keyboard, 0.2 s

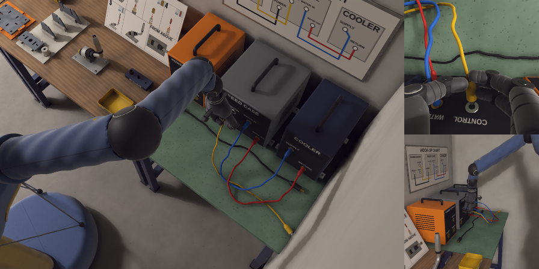R 78 1330 717, 20 98 1, -70 14 70, 5, tips 0 -17 159, 15 4 161, -15 17 161. Base. Camera 2281, -1 90 45, 100 1 0

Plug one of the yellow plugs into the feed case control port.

> d2 r1 w3 x5
